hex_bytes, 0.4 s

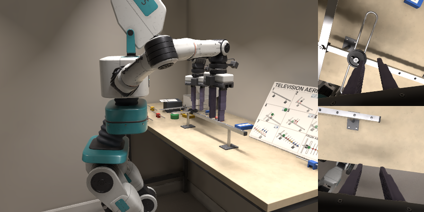R 218 272 1066, 0 100 0, 41 0 -91, 46. L 198 324 1463, 0 100 0, 80 0 -60, 34. Base. Camera 452, 0 21 98, 100 1 0

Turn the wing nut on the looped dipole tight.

800800800800800800A458676B48008027F8726BC2800800800
